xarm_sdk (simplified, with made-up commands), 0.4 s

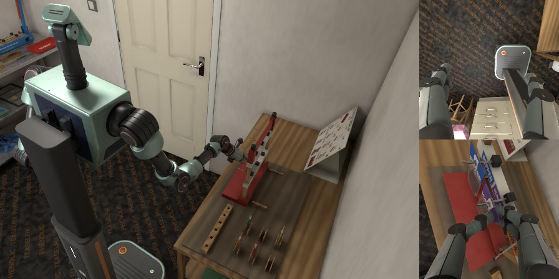R 604 -408 166, 51 -42 -75, -19 -91 38, 0, tips 0 1 141, 12 15 146, -12 16 147. L 242 255 185, 0 4 -100, -5 -100 -4, 126, tips 0 75 145, 12 -74 147, -12 -74 147. Base. Camera -488 -830 1329, 65 38 -66, 55 -84 5
right.set_servo_cartesian([603.7, -408.3, 165.8, 153.5, -32.8, 3.1])
right.set_gripper_position(0)
right.move_thumb(0.0, 1.3, 141.0)
right.move_index(11.5, 15.2, 146.4)
right.move_middle(-11.5, 16.2, 146.8)
left.set_servo_cartesian([242.3, 255.4, 185.3, -177.5, 0.1, -2.8])
left.set_gripper_position(850)
left.move_thumb(0.0, 75.1, 145.4)
left.move_index(11.5, -74.1, 146.5)
left.move_middle(-11.5, -74.1, 146.5)
base.move(0.0, 0.0, 0.0)

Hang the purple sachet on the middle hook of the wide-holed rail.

right.set_servo_cartesian([605.7, -411.7, 163.8, 153.4, -32.9, 3.2])
right.move_thumb(0.0, 5.1, 139.1)
right.move_index(11.5, 10.3, 144.8)
right.move_middle(-11.5, 12.2, 145.5)
left.set_servo_cartesian([242.6, 255.6, 185.2, -177.5, 0.1, -2.8])
base.move(0.1, 0.0, 0.0)
